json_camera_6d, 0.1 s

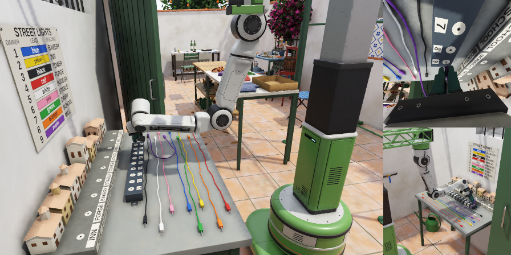R -275 53 1170, -28 57 77, -85 22 -47, 11. Base. Camera 562, -3 -92 -38
{"arm": {"position": [-0.275, 0.053, 1.170], "rotation": [0.443, 0.788, -0.427, -0.853, 0.223, -0.472], "gripper": 0.011}, "base": [0.000, 0.000, 0.000]}

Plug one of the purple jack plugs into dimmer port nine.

{"arm": {"position": [-0.274, 0.057, 1.172], "rotation": [0.444, 0.788, -0.427, -0.852, 0.224, -0.473], "gripper": 0.000}, "base": [0.000, 0.000, 0.000]}
